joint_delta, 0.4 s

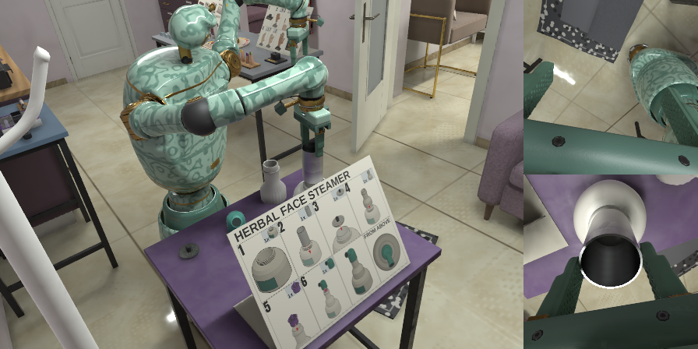R joints 122 21 -93 69 -118 122 -46, 602 -130 234, -1 0 -100, -80 60 1, 59. L joints 37 134 -15 118 163 -100 41, 339 440 287, 0 0 -100, 0 -100 0, 110. Torso joints 209. Base. Camera 954 -1026 792, -42 72 -55, 89 44 -10

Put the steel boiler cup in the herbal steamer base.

R484496504503496482517490 L500499499500500500499500 B500500500
